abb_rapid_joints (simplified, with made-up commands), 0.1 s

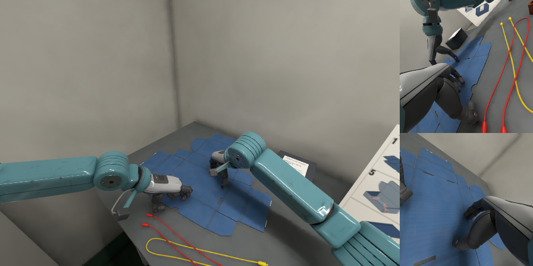R joints 73 9 -53 85 33 -80 30, 626 1 817, 1 1 -100, 91 42 1, 63, tips 15 8 124, 21 85 125, 4 86 125. L joints 96 56 -95 117 75 -38 6, 509 131 800, 6 -9 -99, -53 84 -11, 32, tips 15 -14 108, 16 -79 109, 6 -43 74. Torso joints 169. Base. Head 8 31. Camera 217 12 1244, 85 11 -52, 13 -99 0
T_ROB_R: MoveAbsJ [72.7,9.4,-53.4,85.1,33.2,-80.4,30.3], v10, fine, tool0;
T_ROB_R: g_MoveTo 62.8;
T_ROB_R: Set_thumb [14.8,8.0,124.0];
T_ROB_R: Set_index [21.3,85.3,125.3];
T_ROB_R: Set_middle [3.7,86.2,125.0];
T_ROB_L: MoveAbsJ [95.7,55.7,-95.1,116.6,74.9,-37.9,6.5], v10, fine, tool0;
T_ROB_L: g_MoveTo 31.8;
T_ROB_L: Set_thumb [15.3,-14.3,107.7];
T_ROB_L: Set_index [15.6,-79.0,108.8];
T_ROB_L: Set_middle [6.3,-43.3,74.1];
Set_torso [169.1];
Set_base [0.0,0.0,0.0];
Set_head [7.7,31.4];

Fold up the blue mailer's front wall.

T_ROB_R: MoveAbsJ [71.0,9.8,-54.3,84.3,32.5,-78.3,29.7], v150, fine, tool0;
T_ROB_R: g_MoveTo 60.8;
T_ROB_R: Set_thumb [12.4,10.1,124.2];
T_ROB_R: Set_index [21.3,85.2,125.3];
T_ROB_R: Set_middle [4.7,87.3,127.0];
T_ROB_L: MoveAbsJ [95.3,54.9,-95.3,115.2,75.4,-37.5,5.6], v60, fine, tool0;
T_ROB_L: g_MoveTo 32.0;
T_ROB_L: Set_thumb [15.3,-14.1,108.0];
T_ROB_L: Set_index [15.2,-79.0,108.6];
T_ROB_L: Set_middle [6.3,-43.7,74.2];
Set_torso [167.8];
Set_base [-0.3,-0.1,0.0];
